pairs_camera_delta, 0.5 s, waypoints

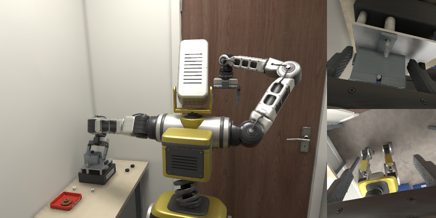R 308 -33 1175, 2 97 23, 96 4 -29, 110. L -407 289 1406, -12 93 -35, 97 3 -24, 100. Base. Camera 707, -2 -97 -23

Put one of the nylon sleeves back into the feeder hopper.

R: position x=+0 y=+0 z=+0 | L: position x=+2 y=-18 z=+6 rotation rx=-0.1 ry=+0.0 rz=+0.0 | base forward=+0 left=+0 turn_left=+0.0
